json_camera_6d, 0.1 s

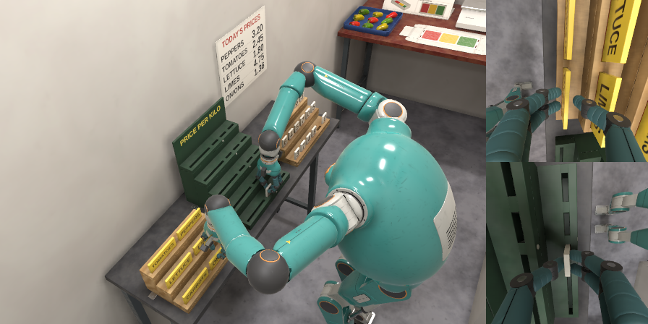R 97 94 1534, 4 71 71, 85 35 -40, 3, tips 0 -10 145, 12 10 146, -12 10 146. L -84 283 1308, -6 67 74, -84 -43 32, 17, tips 0 18 145, 12 -16 147, -12 -16 147. Base. Camera 1191, -7 -73 -68
{"right": {"position": [0.097, 0.094, 1.534], "rotation": [0.529, -0.614, 0.586, 0.848, 0.352, -0.397], "gripper": 0.003, "thumb": [0.000, -0.010, 0.145], "index": [0.012, 0.010, 0.146], "middle": [-0.012, 0.010, 0.146]}, "left": {"position": [-0.084, 0.283, 1.308], "rotation": [-0.536, 0.609, -0.585, -0.842, -0.432, 0.322], "gripper": 0.017, "thumb": [0.000, 0.018, 0.145], "index": [0.012, -0.016, 0.147], "middle": [-0.012, -0.016, 0.147]}, "base": [0.000, 0.000, 0.000]}

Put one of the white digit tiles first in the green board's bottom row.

{"right": {"position": [0.097, 0.095, 1.534], "rotation": [0.528, -0.620, 0.580, 0.848, 0.349, -0.399], "gripper": 0.000, "thumb": [0.000, -0.004, 0.142], "index": [0.012, 0.006, 0.144], "middle": [-0.012, 0.005, 0.144]}, "left": {"position": [-0.084, 0.283, 1.308], "rotation": [-0.536, 0.609, -0.585, -0.842, -0.432, 0.322], "gripper": 0.017, "thumb": [0.000, 0.018, 0.145], "index": [0.012, -0.017, 0.147], "middle": [-0.012, -0.017, 0.147]}, "base": [0.000, 0.000, 0.000]}
